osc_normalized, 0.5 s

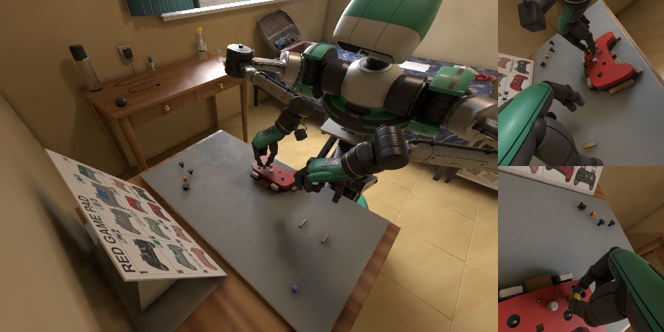R 470 -142 69, 0 0 -100, 69 -72 0, 1, tips 15 34 124, 16 56 126, 6 45 63, -10 43 56, -22 41 51. L 503 73 116, 0 0 -100, -16 99 0, 78, tips 15 0 124, 24 -93 125, 6 -94 125, -10 -40 66, -21 -39 60. Base. Camera 913 213 564, -54 -52 -67, -68 73 -2

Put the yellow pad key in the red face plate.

[-0.001, 0.004, -0.027, 0.000, 0.000, 0.000, 1.00, 0.000, 0.000, 0.000, 0.000, 0.000, 0.000, 0.000, 0.000, 0.000, 0.000, 0.000, 0.000, 0.000, 0.000, 0.000, 0.000, 0.000, 0.000, 0.000, 0.000, 0.000, -0.63, 0.000, 0.000, 0.000, 0.000, 0.000, 0.000, 0.000, 0.000, 0.000, 0.000, 0.000, 0.000, 0.000, 0.000, 0.000, 0.000, 0.000, 0.000]
